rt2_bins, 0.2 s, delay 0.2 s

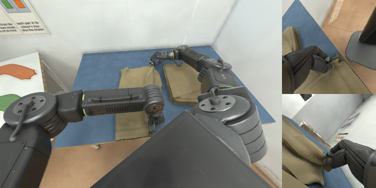R 524 -448 58, 34 54 -77, 41 65 64, 0, tips 13 31 104, 18 42 105, 2 41 107, -11 38 102, -24 40 91. L 225 -185 44, 22 41 -89, 42 78 46, 0, tips 13 -33 104, 18 -45 106, 2 -44 107, -11 -38 102, -23 -40 92. Base. Head -37 54. Camera 111 -47 531, 46 -35 -81, -60 -80 0

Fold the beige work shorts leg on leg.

0 127 127 124 122 131 128 255 128 128 128 128 128 128 128 128 128 128 128 128 128 128 128 128 127 125 127 128 128 255 128 128 128 128 128 128 128 128 128 128 128 128 128 128 128 128 128 128 128 128
